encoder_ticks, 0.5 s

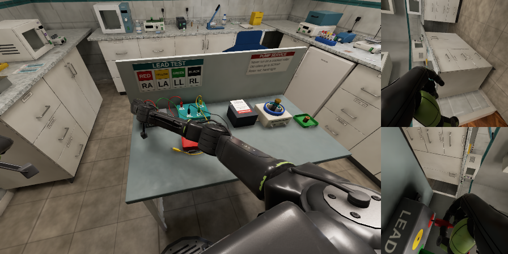R joints 63 4 -63 48 1 -41 -9, 758 -78 67, 66 -54 -52, 63 78 -1, 2, tips 17 34 106, 18 57 108, 7 45 64, -10 43 57, -22 42 51. L joints 79 65 -76 119 -146 87 -159, 516 375 202, 18 68 -71, -97 25 0, 47, tips 15 -4 123, 15 -89 124, 6 -43 74, -10 -40 66, -22 -39 59. Torso joints 446. Base. Camera 97 -32 557, 63 -30 -71, -42 -91 0
2759,2099,1332,2594,2063,1583,1945,2,17,34,106,18,57,108,7,45,64,-10,43,57,-22,42,51,2952,2788,1187,3400,384,3035,242,47,15,-4,123,15,-89,124,6,-43,74,-10,-40,66,-22,-39,59,446,0,0,2048

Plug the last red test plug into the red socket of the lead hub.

2754,2096,1331,2580,2054,1597,1951,1,19,47,99,21,43,100,7,45,63,-10,44,56,-22,42,51,2952,2787,1187,3399,384,3034,241,47,15,-4,123,15,-89,124,6,-43,74,-10,-40,66,-21,-39,59,446,0,0,2048
